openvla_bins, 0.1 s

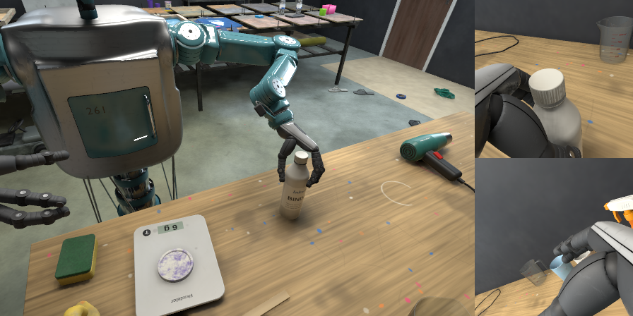R -260 29 397, 89 -8 45, 41 56 -72, 96, tips 15 -12 123, 21 106 124, 4 106 125. L 142 51 658, -16 98 8, -97 -17 18, 48, tips 15 -15 124, 22 -77 125, 4 -79 125. Camera 1433, 3 -80 -60

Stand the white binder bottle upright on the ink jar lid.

128 128 128 128 128 128 255 128 128 128 128 128 128 128 128 128 127 124 124 128 128 128 87 128 128 128 128 128 128 128 128 128
